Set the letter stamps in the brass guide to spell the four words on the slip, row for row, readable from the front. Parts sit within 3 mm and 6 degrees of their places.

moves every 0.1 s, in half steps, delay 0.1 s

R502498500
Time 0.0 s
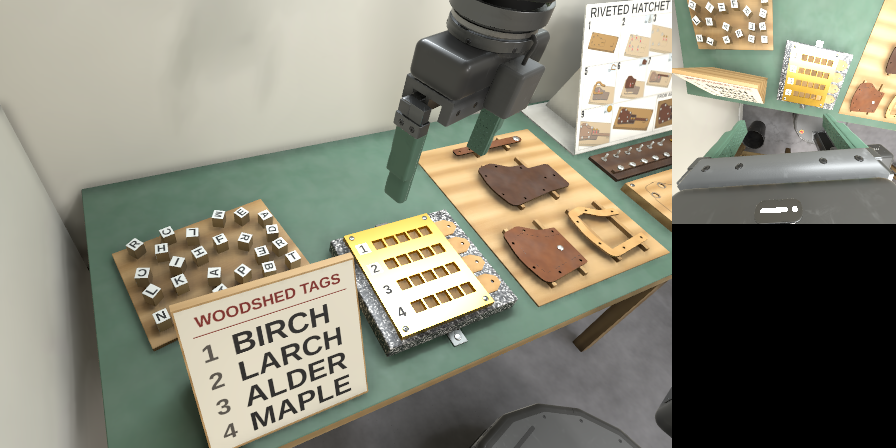C548 R528568326500600500577500564110e614484301

B502503502
B507512506
B514523511
B520534516
B525543520
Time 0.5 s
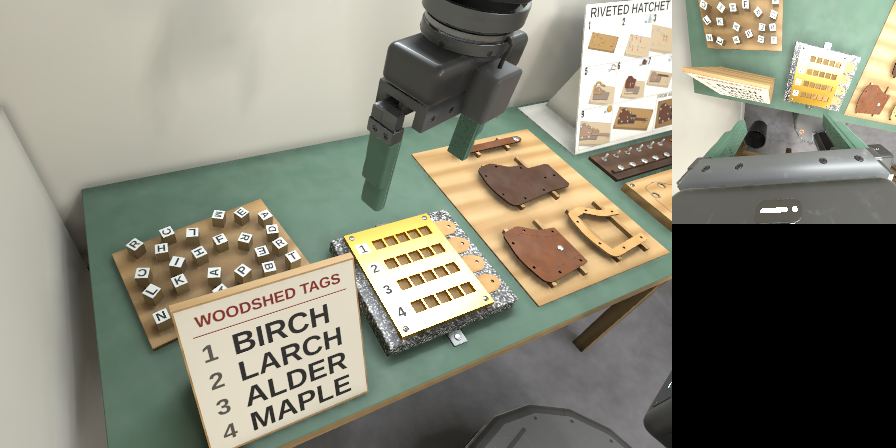C548 R520567322500600500576500565110e608484299

B529550524
B531553526
B531553526
R504498500 B529551524
B526546522
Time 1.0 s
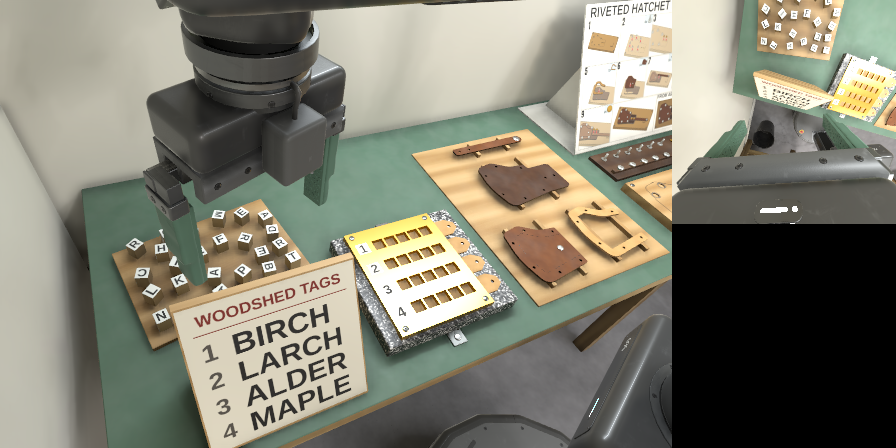C548 R485568301500600500569500572110e576484288

B522539519
B517530515
B511519509
hold
hold
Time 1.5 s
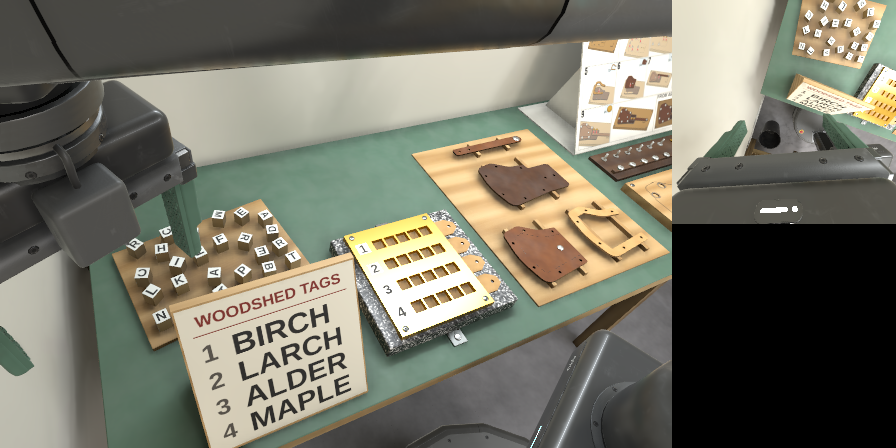C548 R465568287501600500565499576110e555484277

hold
hold
hold
hold
hold
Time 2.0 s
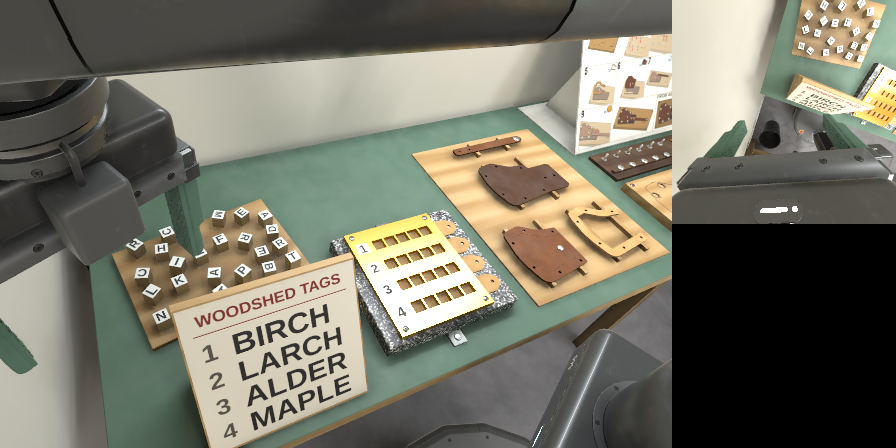C548 R466568288500600500565500576110e555484277

hold
R504498516500502500500
R506498539500504500500
R511498573500508500500
R514500604500512500500
R517510620500514500500
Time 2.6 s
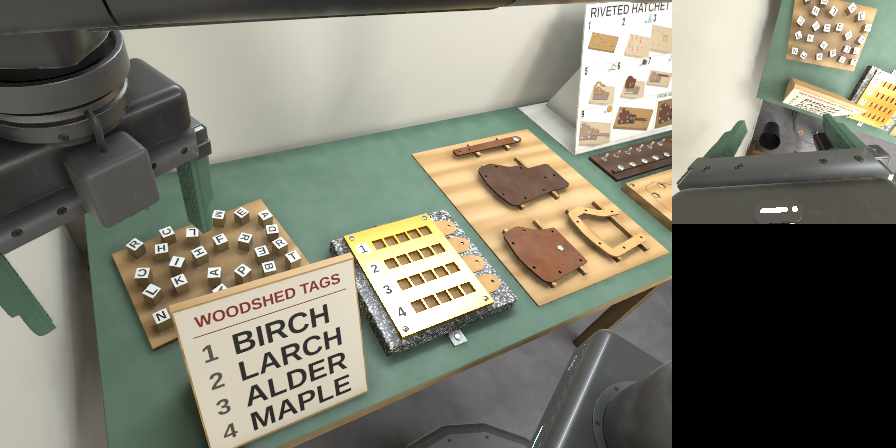C548 R467568296501600500568500574110e555484280

R519520624500514500500
R517530622500512500500
R515536614502512500500
R512534584502510500500
R509524549
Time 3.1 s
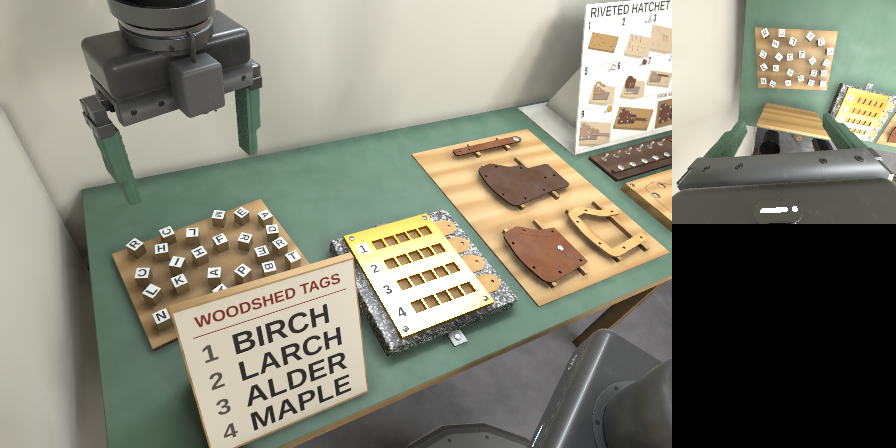C548 R471574329501600499576500565110e551487293

R506512521
R503502506
hold
R502498500500502500500
R502498498
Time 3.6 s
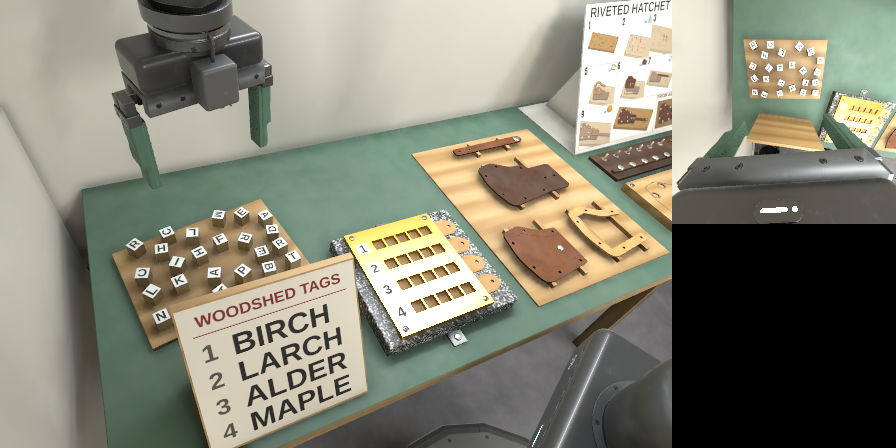C548 R472578336501600500578499563110e549488296

hold
hold
hold
R504496500
R506496501
hold
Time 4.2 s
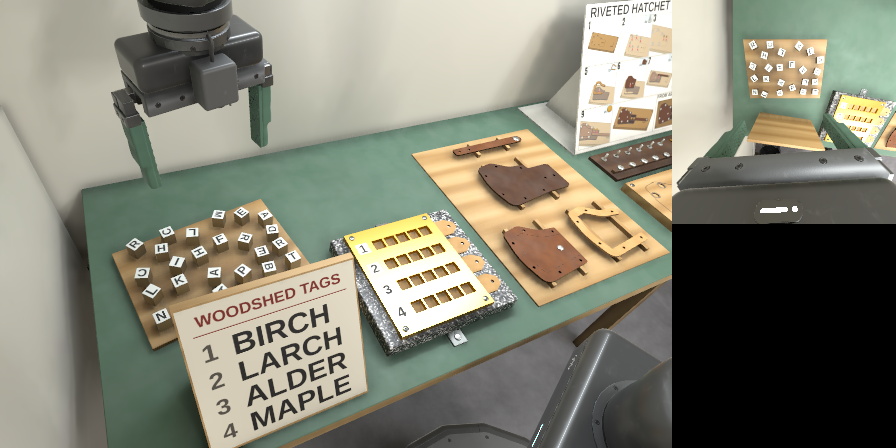C548 R472578336501600500578499562110e549488296

hold
hold
R506506501500486502460
R508516503500468502460
R514530505500440500460
R517544510500414500500
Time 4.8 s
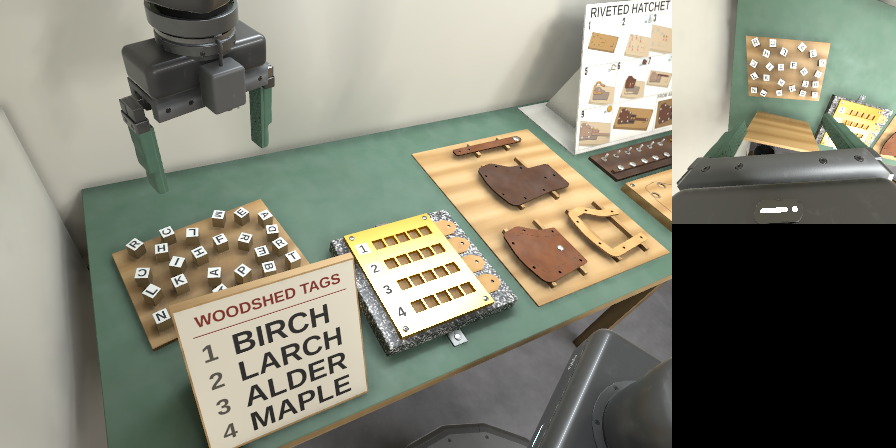C548 R473579336500600500570500571110e550488296

R519556512500402500460
R521564510502396500460
R523572510502394500460
R523576510500394500460
R521578512500392500465
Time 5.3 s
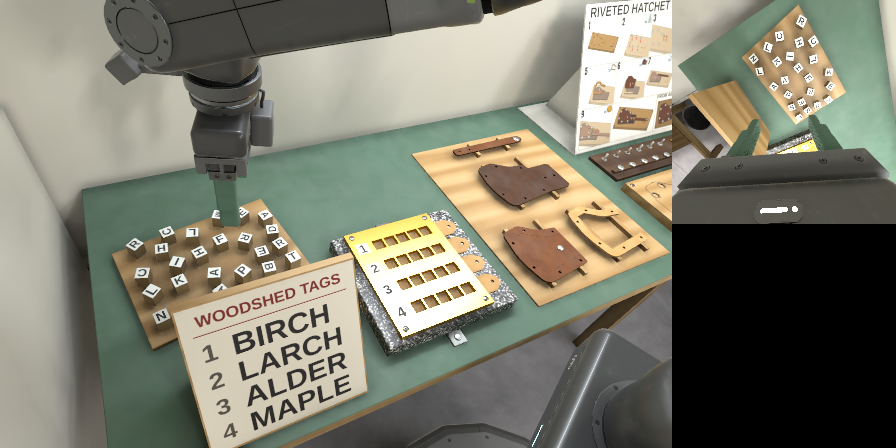C548 R477596339500600500487500599060e547490299

R521578512500392500500
R521574510500394500500
R521570510500394502500
R521562510500394502500
R521552510500396500500
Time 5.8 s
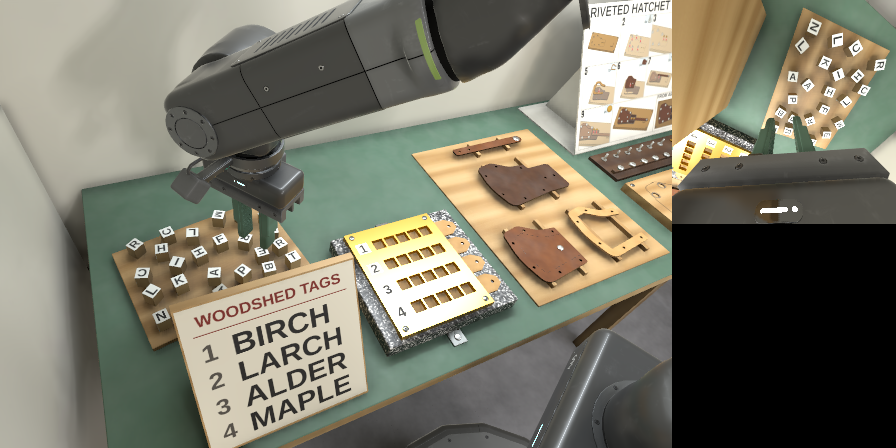C548 R483617342500600500409500542025e540496304

R517540510502408500500
R515526507502426500500
R510514503500454500500
R504504502500480500500
hold
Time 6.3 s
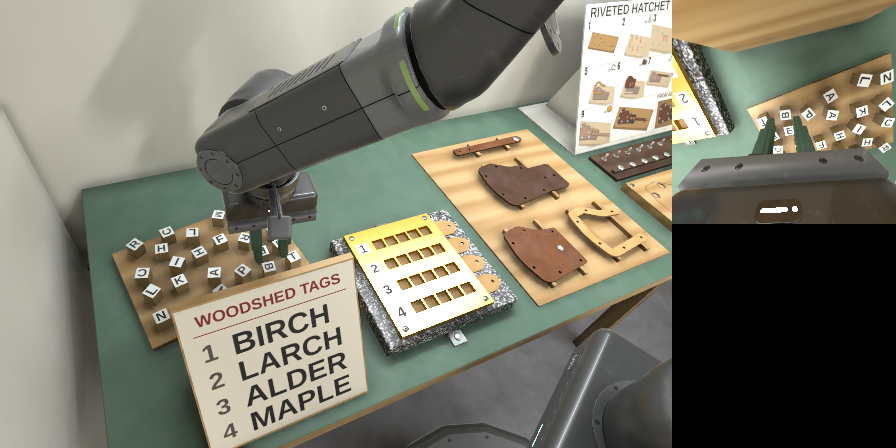C548 R487627344500600500405500469025e536500307

R502498500
hold
hold
R502524496
R502546496
R502542496
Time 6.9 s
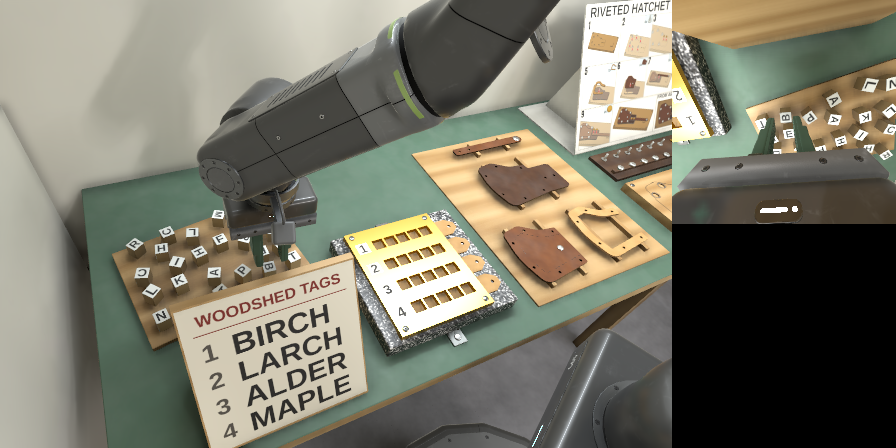C548 R487631344500600500406500466025e535501307

R502522498
R502508500500500502500
R502502500
hold
R502498498500500500475
hold
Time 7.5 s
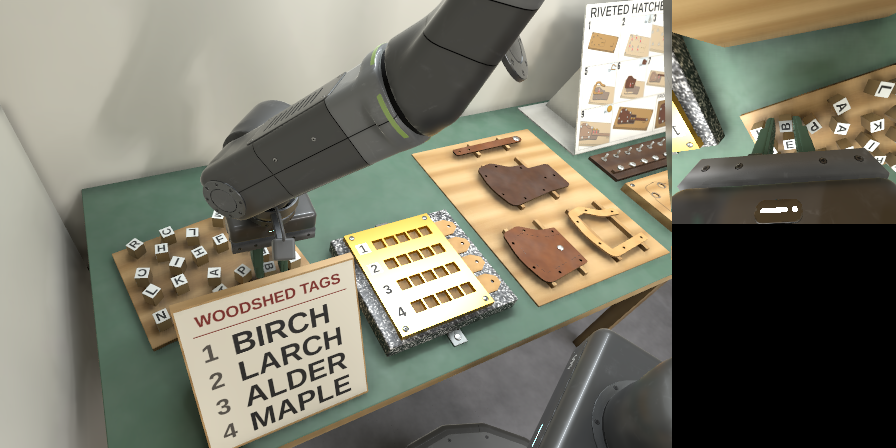C548 R487636344500600500406500467025e532504309

R502498500
hold
hold
hold
R502472500
R502448500500502500500
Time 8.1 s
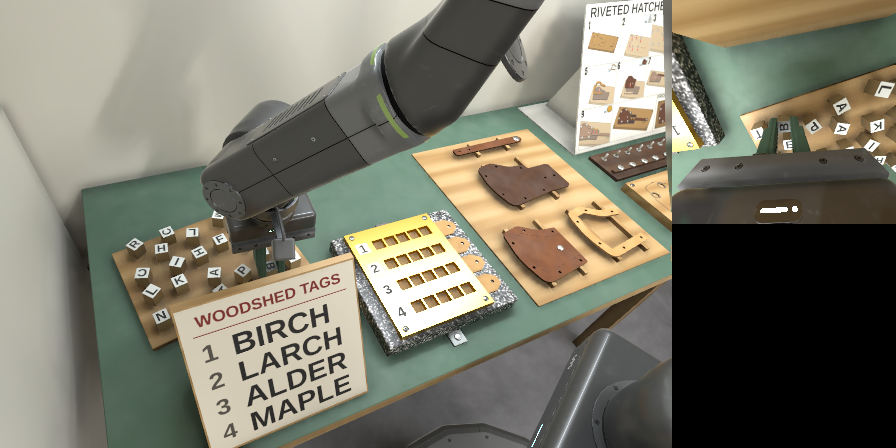C548 R487636344500600500406500467017e532504308

R506446501500514500500
R512460503500532500500
R523468510500562500500
R533468515500590500500
R537468515500604500500
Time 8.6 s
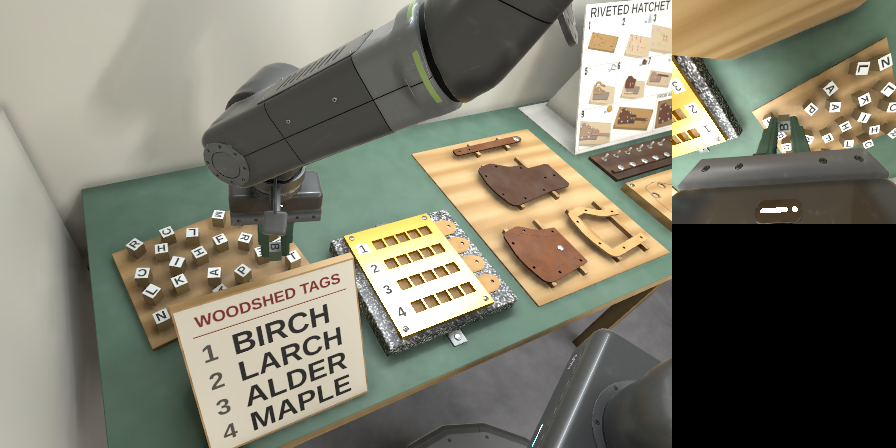C548 R489624345500600500400500492017e539497307

R539472514500610500500
R539474514500612500500
R539474512500612500500
R539476510500610500500
R539476510500610500500
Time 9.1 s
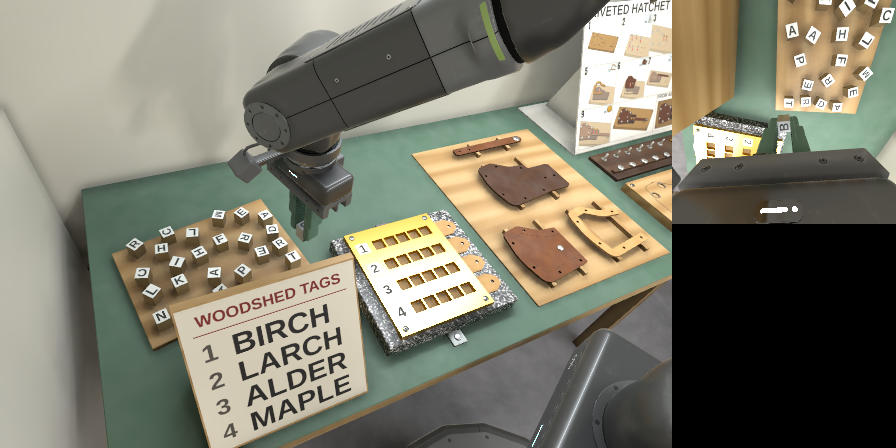C548 R499617349500600501442500581017e548491307

R539480510500612500500
R539480508500612500500
R542482506498612500500
R540482504500612500500
R540486504500612500500
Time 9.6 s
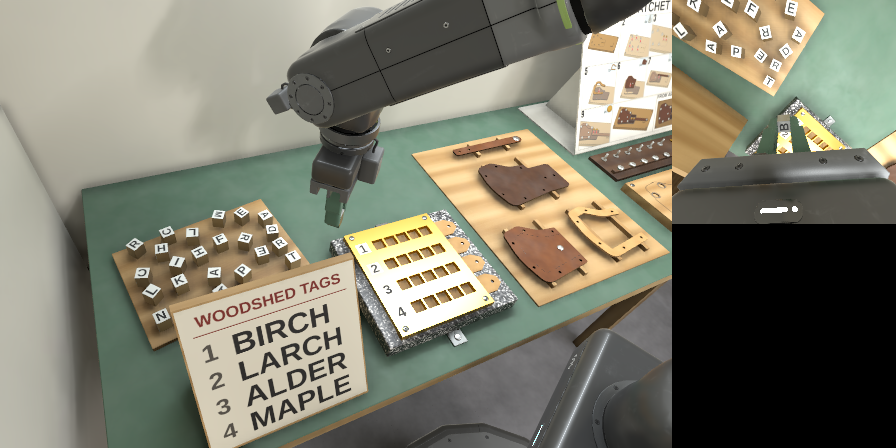C548 R509611351500600500542500591017e556487307

R540486504500612500500
R542488502500612500500
R542488500500612500500
R542490498500612500500
R540492498500612500500
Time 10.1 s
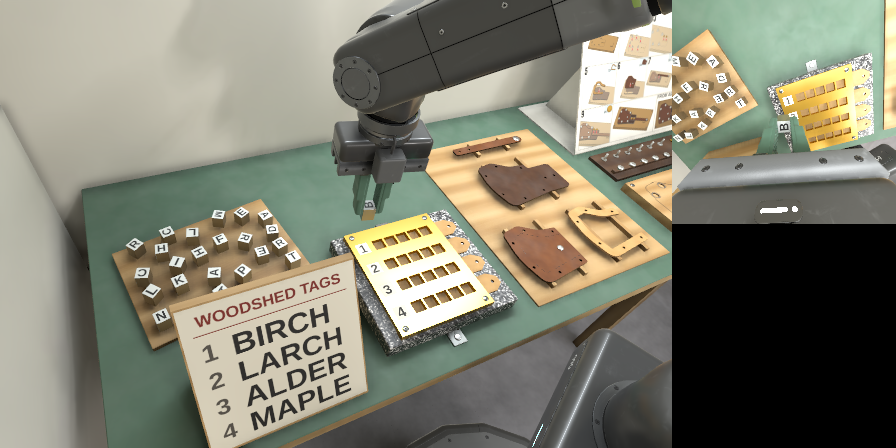C548 R520608352500600500600500507017e564483305

R541496496500610500500
R539500496500608500500
R535506495500596500500
R528510497500578500500
R516508498500548500500
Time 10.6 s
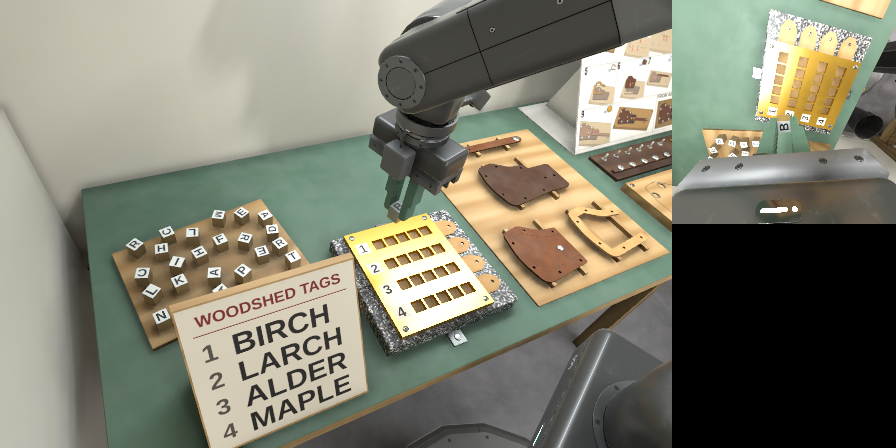C548 R531608351500600499560500420017e570480304

R508506497500520500500
R502504498
hold
hold
hold
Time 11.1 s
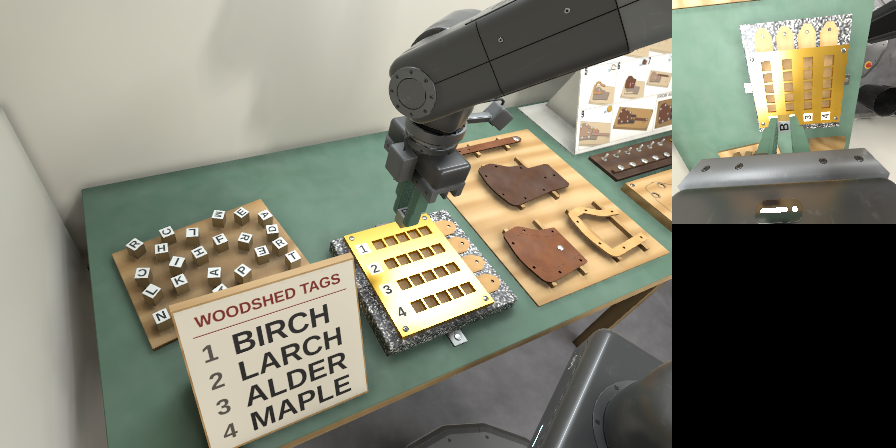C548 R533610351500600499541500409017e570480305

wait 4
R495516506
R489534513
R484550523
R481556526
R488546517
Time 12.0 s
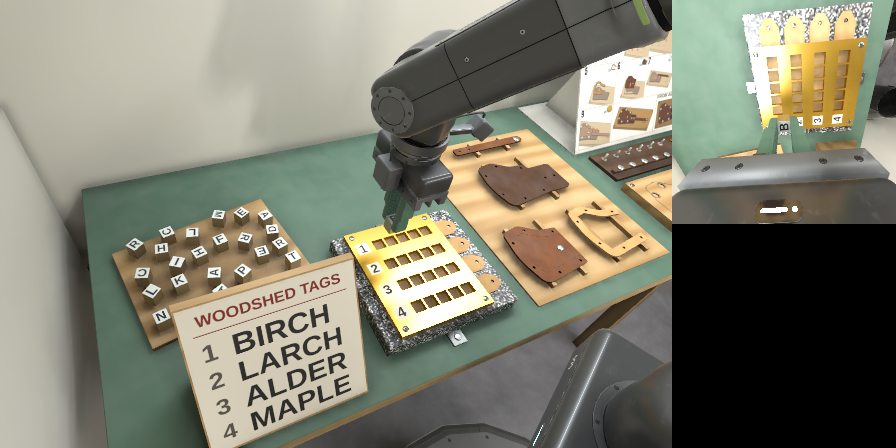C548 R530618355500600499541499409017e564484310

R495526508
R502510500
hold
hold
R500498500
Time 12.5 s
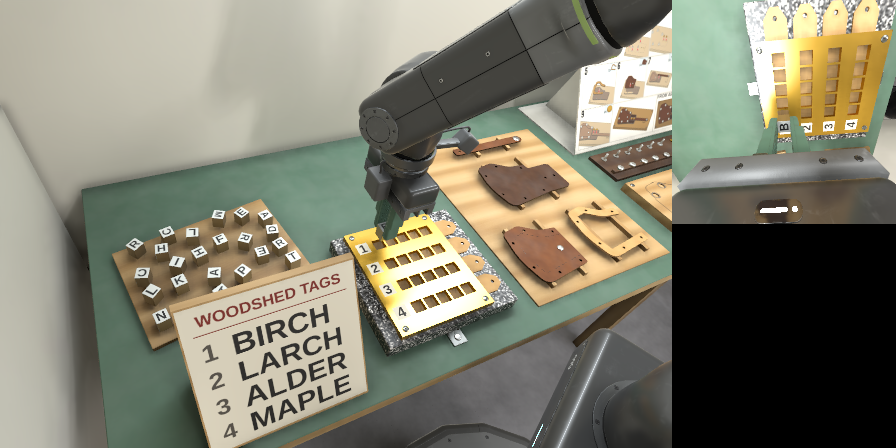C548 R529624356500600499541500409017e558488314

R500500500
R500510498
R500522498
R502524498500502500500
R502520498
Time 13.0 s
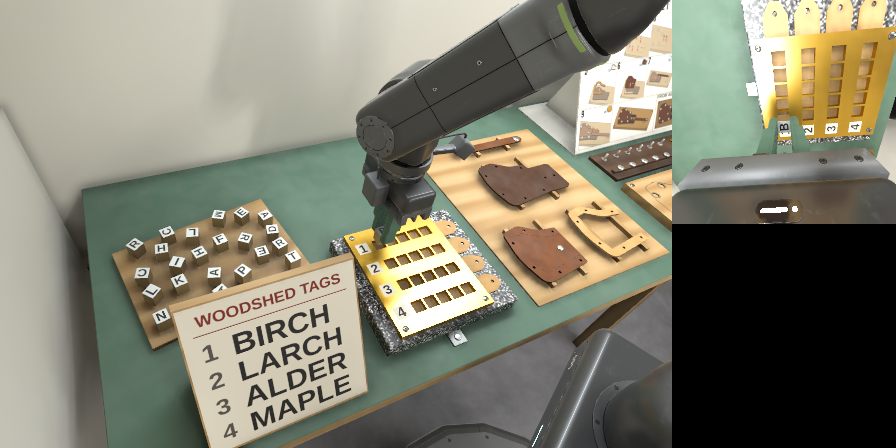C548 R528627356500600499540499409017e556490316

R502516500
R502512500
hold
R502500498
hold
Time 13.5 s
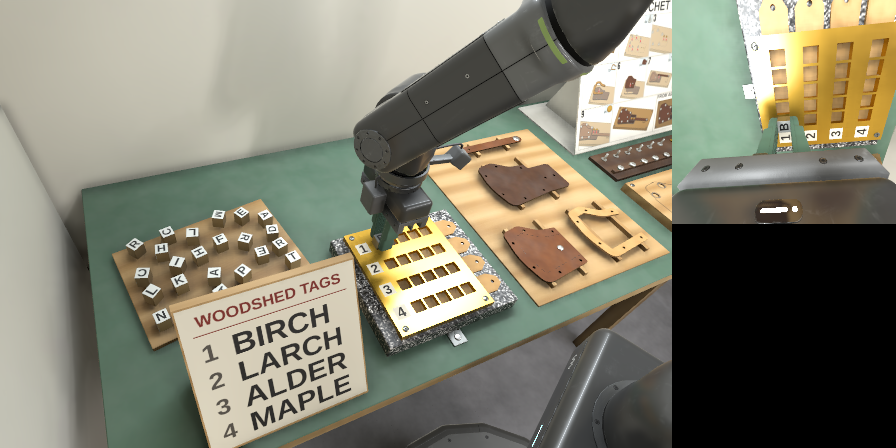C548 R528631357500600499540499408017e554492318

hold
R502498498500500500510
R502498498500500500507
hold
hold
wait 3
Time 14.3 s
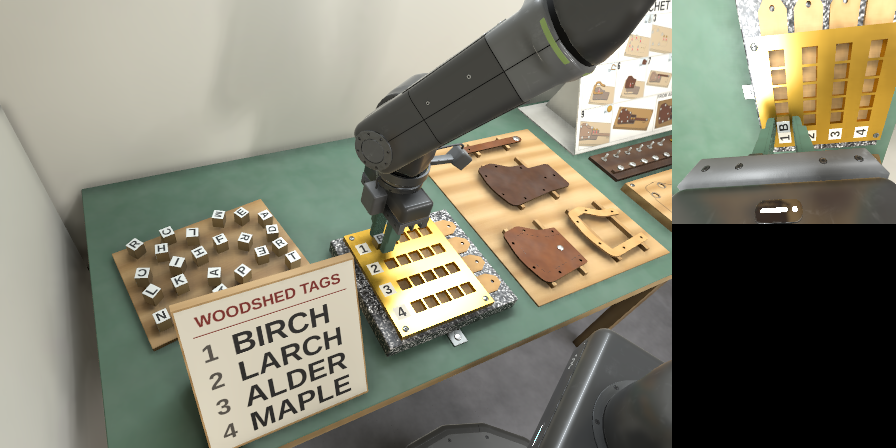C548 R528630356500600499540500408024e554492317

hold
R502482500
R498466500500498500500
R486466499500492500500
R466478499500482500500
R434486500500466500500
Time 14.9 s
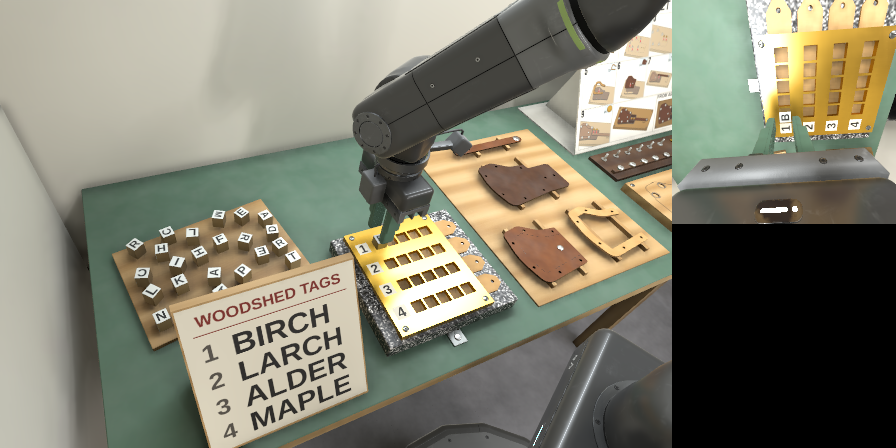C548 R526625356500600499544500410024e556489315

R403490501500450500500
R386494499500442500500
R380498499500438500500
R380506499500438500500
R383514501500440502500
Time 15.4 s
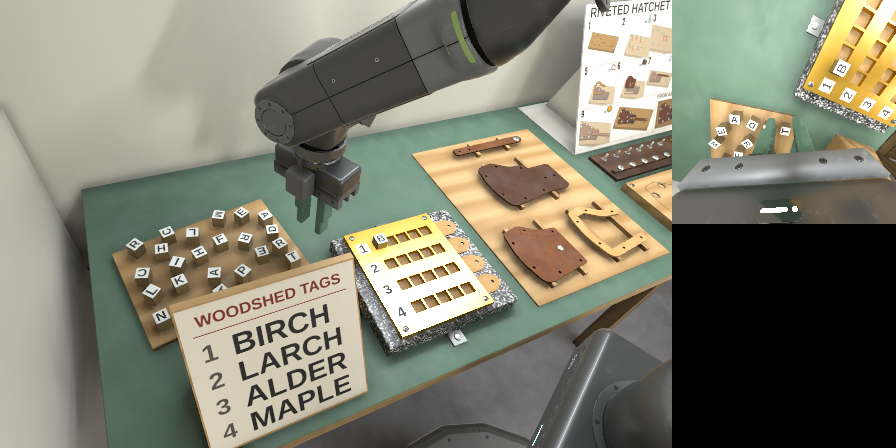C548 R497623357501600500582499443024e545496313

R400522501500446502500
R420526501500458502500
R452522500500474502500
R482516500
R498508500
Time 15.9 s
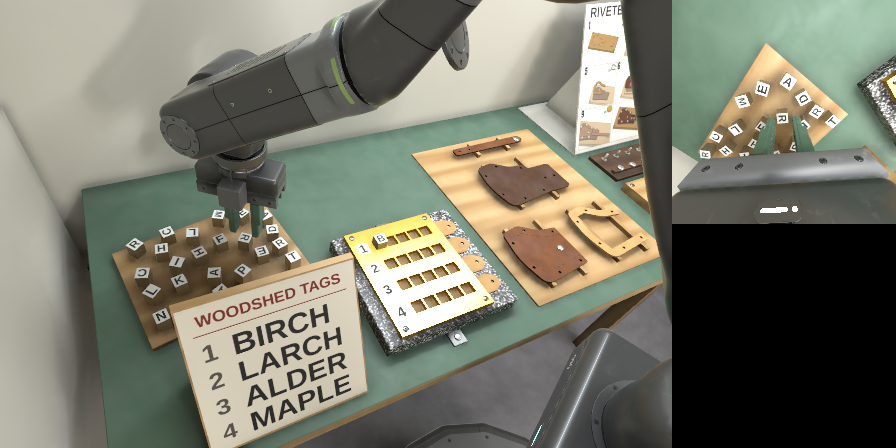C548 R476629357501600499598499478024e530508314

hold
hold
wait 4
R504498500
hold
hold
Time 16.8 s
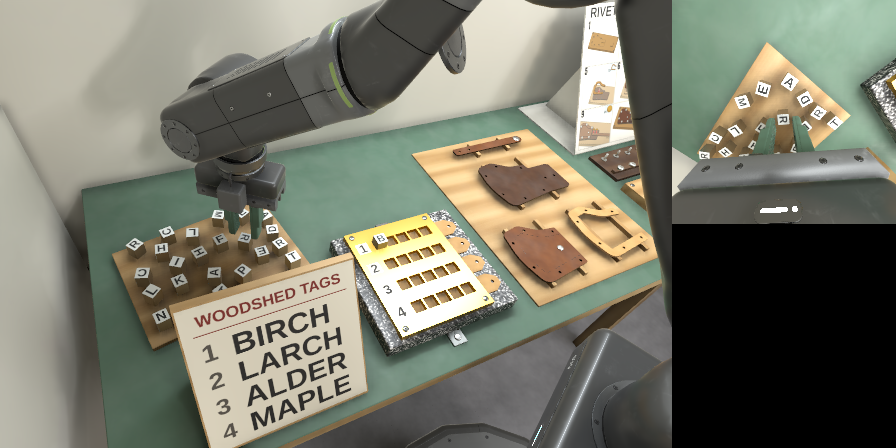C548 R476630357500600499597500477024e530509315

R502498500500498500500
R502500500
R502512498500502500500
R500524498
R500524500
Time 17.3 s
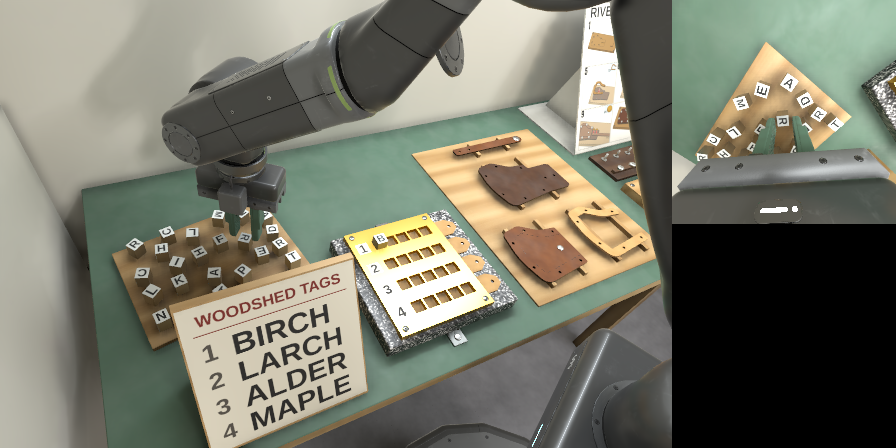C548 R476632357500600499597499477024e529510315

R502518500
hold
hold
R502498500500500500476
hold
hold
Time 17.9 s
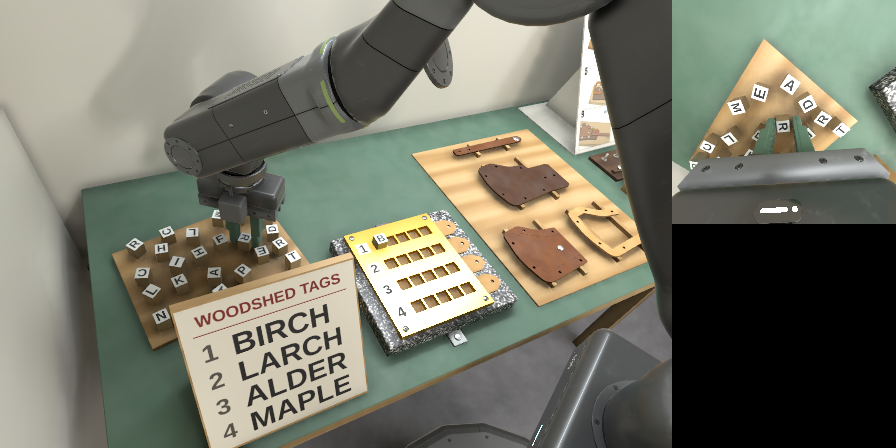C548 R476636357501600499597499477024e527512316

hold
hold
hold
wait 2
R502472498
R504446498
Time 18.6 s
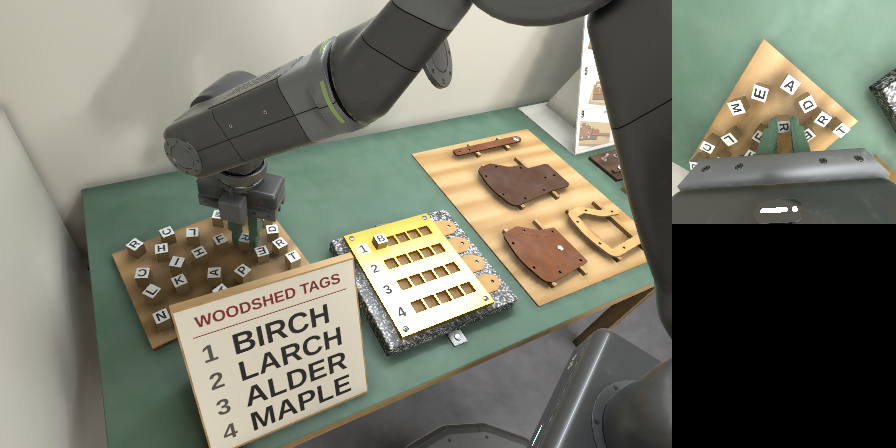C548 R476635357501600499597499477017e527512316

R514440499500488500500
R530450503500472500500
R556462503500446500500
R578472505500422500500
R592482507500408500500
